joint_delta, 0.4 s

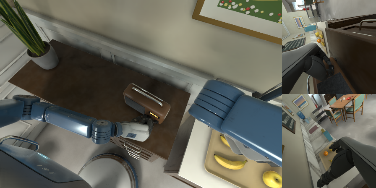R joints -24 125 21 143 71 -102 -131, 532 -511 1382, 75 -42 -52, -63 -70 -34, 136, tips 21 -16 175, 30 148 177, 6 149 178, -18 150 173, -40 147 146. L joints 26 24 -79 123 -11 -53 -30, 506 -158 1013, 87 -11 -48, 18 98 12, 7, tips 21 -46 176, 22 -86 178, 9 -62 91, -14 -58 81, -31 -59 73. Torso joints 601. Camera 258 -222 1795, 42 18 -89, 42 -91 1

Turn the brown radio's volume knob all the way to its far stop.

R501500501501501500500500 L586383431459568186348493t502478493i504525491m500499498r500498499l501500500
